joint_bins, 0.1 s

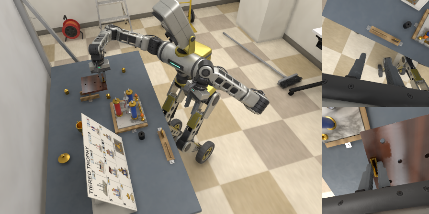R joints 112 67 -96 106 -77 101 -19, 403 -320 168, 0 0 -100, 86 -50 0, 12. L joints 120 72 -73 120 -67 110 37, 334 287 293, 28 -9 -95, -29 -96 0, 42. Torso joints 274. Base. Camera 943 733 1106, -47 -49 -73, -69 72 -4

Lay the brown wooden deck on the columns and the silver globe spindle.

132 120 133 130 136 133 140 1 128 128 128 128 128 128 128 97 128 128 128 128
